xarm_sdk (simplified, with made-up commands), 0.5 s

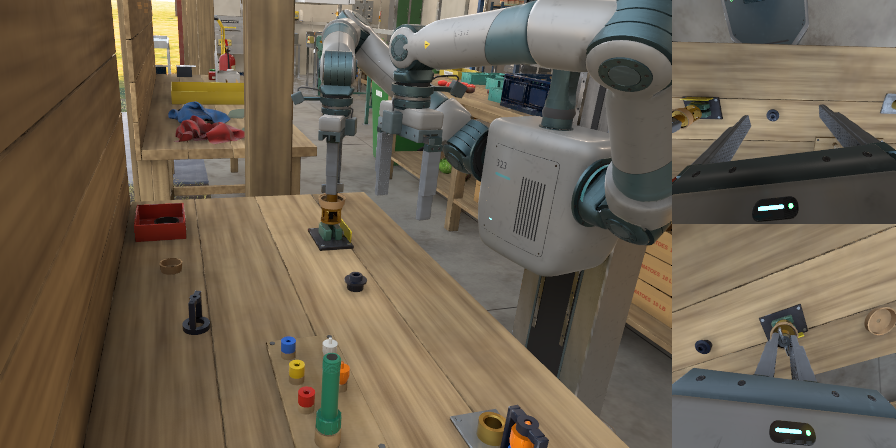R 457 -230 130, -1 0 -100, -60 -80 0, 20. L 458 51 191, 0 0 -100, 0 100 0, 128. Base. Camera 972 817 494, -42 -83 -36, -90 43 5
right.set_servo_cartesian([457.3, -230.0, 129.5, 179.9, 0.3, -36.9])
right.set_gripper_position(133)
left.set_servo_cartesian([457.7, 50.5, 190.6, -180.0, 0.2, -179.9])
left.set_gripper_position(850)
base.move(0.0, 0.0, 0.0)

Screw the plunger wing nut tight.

right.set_servo_cartesian([457.9, -230.4, 129.7, 179.9, 0.4, -35.5])
right.set_gripper_position(265)
left.set_servo_cartesian([457.9, 50.4, 190.6, -179.9, 0.2, -179.9])
base.move(-0.1, 0.0, 0.0)
